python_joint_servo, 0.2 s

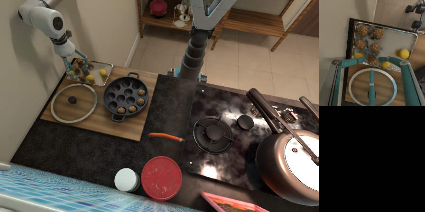R joints 90 92 -84 83 -94 90 104, 420 -637 72, 0 -6 -100, 39 92 -5, 46, tips 0 -30 200, 25 15 200, -25 15 199. Torso joints 293. Base. Camera 909 -160 759, -46 -4 -89, -13 99 2
arm.servo_j([1.565, 1.612, -1.460, 1.447, -1.635, 1.579, 1.808])
arm.gripper.move(0.046)
arm.move_thumb(0.000, -0.030, 0.200)
arm.move_index(0.025, 0.015, 0.200)
arm.move_middle(-0.025, 0.015, 0.199)
torso.move(0.293)
base.move(0.000, 0.000, 0.000)

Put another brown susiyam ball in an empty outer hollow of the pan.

arm.servo_j([1.562, 1.599, -1.453, 1.508, -1.714, 1.592, 1.966])
